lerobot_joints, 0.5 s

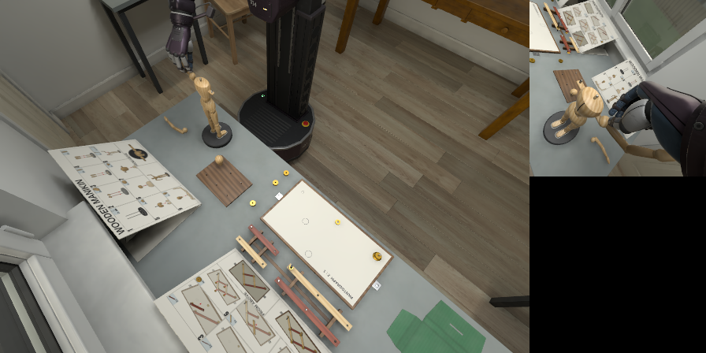R joints 108 13 -94 87 78 -68 55, 547 90 1037, 0 0 -100, 91 41 0, 2, tips 13 32 104, 19 46 105, 5 47 105, -8 34 55, -18 32 50. Torso joints 597. Base. Camera 888 729 1606, -33 -32 -89, -67 74 -2
{"j1.pos": 107.9, "j2.pos": 12.9, "j3.pos": -93.8, "j4.pos": 86.9, "j5.pos": 77.9, "j6.pos": -68.1, "j7.pos": 54.9, "grip.pos": 2, "thumb_x.pos": 12.8, "thumb_y.pos": 32.5, "thumb_z.pos": 104.2, "index_x.pos": 19.4, "index_y.pos": 46.0, "index_z.pos": 105.5, "middle_x.pos": 5.0, "middle_y.pos": 47.4, "middle_z.pos": 105.0, "ring_x.pos": -8.5, "ring_y.pos": 34.0, "ring_z.pos": 55.1, "little_x.pos": -17.6, "little_y.pos": 32.5, "little_z.pos": 50.1, "t1.pos": 597.4, "forward.pos": 0.0, "left.pos": 0.0, "turn_left.pos": 0.0}

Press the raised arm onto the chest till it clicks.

{"j1.pos": 106.8, "j2.pos": 13.3, "j3.pos": -94.4, "j4.pos": 88.5, "j5.pos": 76.2, "j6.pos": -67.4, "j7.pos": 56.5, "grip.pos": 4, "thumb_x.pos": 12.7, "thumb_y.pos": 31.3, "thumb_z.pos": 104.7, "index_x.pos": 19.5, "index_y.pos": 46.7, "index_z.pos": 105.8, "middle_x.pos": 5.0, "middle_y.pos": 47.6, "middle_z.pos": 105.3, "ring_x.pos": -8.5, "ring_y.pos": 34.0, "ring_z.pos": 55.1, "little_x.pos": -17.1, "little_y.pos": 32.5, "little_z.pos": 50.3, "t1.pos": 597.4, "forward.pos": 0.0, "left.pos": 0.2, "turn_left.pos": 0.0}
